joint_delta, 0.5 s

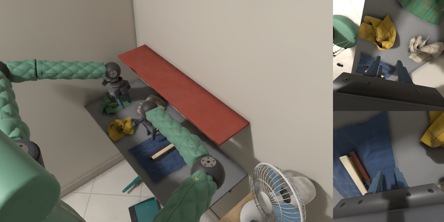R joints 79 -17 -104 68 -96 76 -95, 638 435 54, 0 0 -100, -3 100 0, 34. L joints 81 91 -94 109 98 -67 -57, 598 624 171, 10 -26 -96, 94 33 2, 45. Torso joints 752. Base. Camera 208 -330 1164, 39 57 -72, 82 -57 0

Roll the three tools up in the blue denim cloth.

R479492485476488480491500 B500500500
